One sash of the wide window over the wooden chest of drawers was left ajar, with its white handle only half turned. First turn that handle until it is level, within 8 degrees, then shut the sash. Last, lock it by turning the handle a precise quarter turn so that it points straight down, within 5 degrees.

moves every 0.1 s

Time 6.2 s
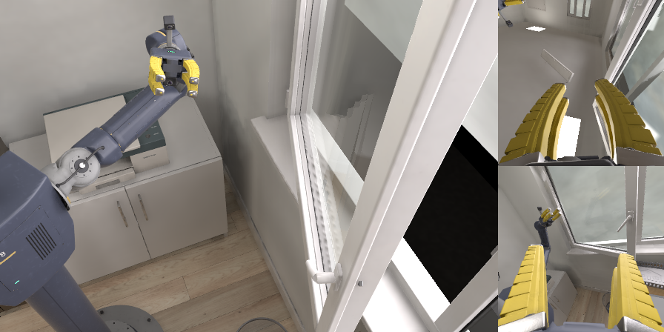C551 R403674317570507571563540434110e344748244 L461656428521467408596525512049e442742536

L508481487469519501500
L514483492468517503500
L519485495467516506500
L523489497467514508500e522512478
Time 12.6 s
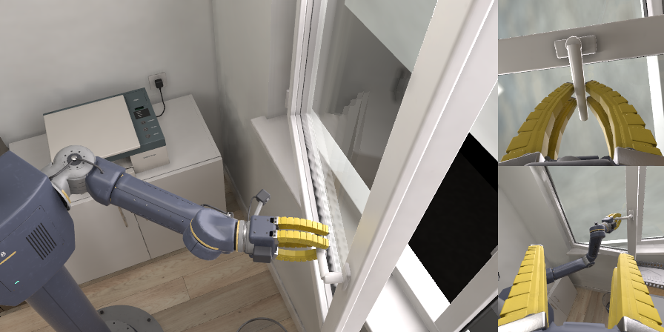C551 R403674317570507571563540434110e344748244 L539701362600500493500600502013e478775411

L545498502498493499500e507486512
L551499503498492500500e507482510
L550505505498492501500e506481507
L552510506499492501500
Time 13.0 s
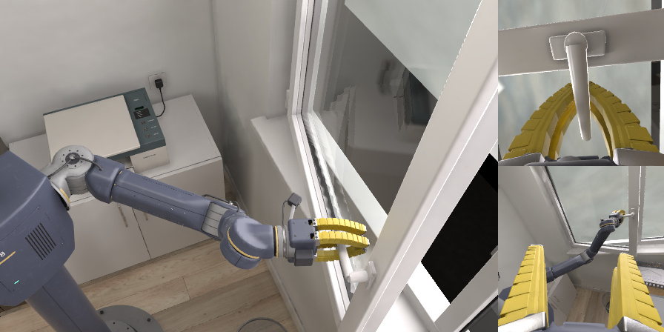C551 R403674317570507571563540434110e344748244 L556700363600499503501600500000e481767415

L538509505500495501500
L517505502
hold
L501504499
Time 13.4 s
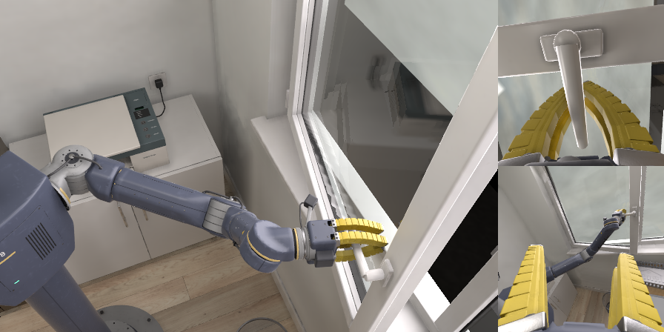C551 R403674317570507571563540434110e344748244 L566702365600500507500600500000e482763416

L501503500500500500500
L500501500
hold
hold
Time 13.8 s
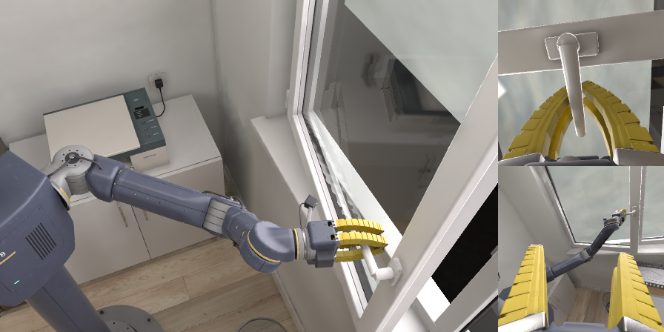C551 R403674317570507571563540434110e344748244 L566702365600500507500600500000e482763416

L497500500500500500536
L495500499500501500500
L493500499
L491500499500501500500
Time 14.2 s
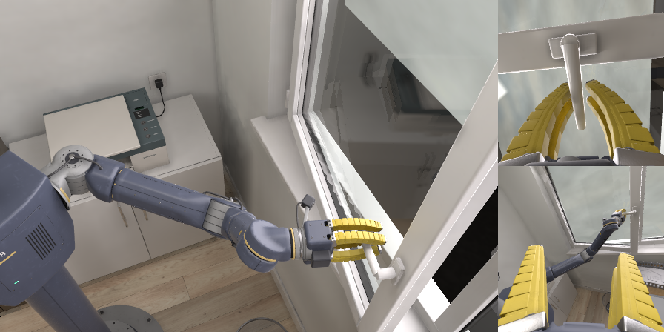C551 R403674317570507571563540434110e344748244 L564702365600500506500600500023e482764416

L488500498500502500500
L486500497
L484499497500502500500
L484499497500502500500
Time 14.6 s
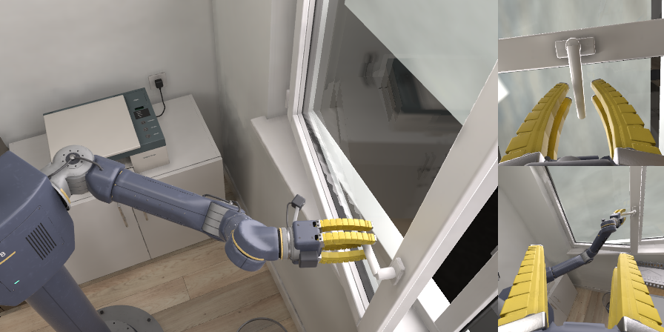C551 R403674317570507571563540434110e344748244 L558702363600500503500600500037e481767415

L487499499
L492500499500501500500
L496500499
hold
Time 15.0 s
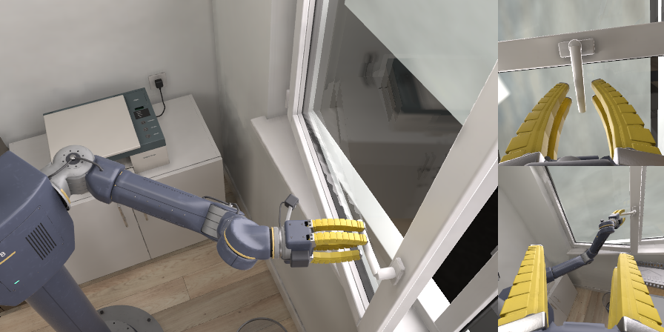C551 R403674317570507571563540434110e344748244 L554701363600500502500600500037e481769414

hold
L500500500500500501463
hold
L500500500500500500500
hold
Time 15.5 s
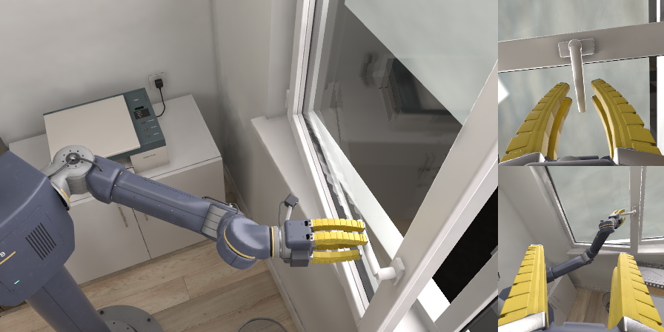C551 R403674317570507571563540434110e344748244 L554701363600500502500600500032e481768414

hold
hold
hold
hold
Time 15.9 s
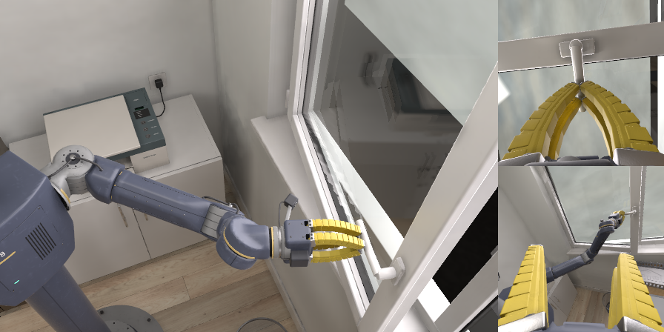C551 R403674317570507571563540434110e344748244 L554701363600500502500600500000e481768414

hold
hold
hold
L498499500
L496498500500500500532
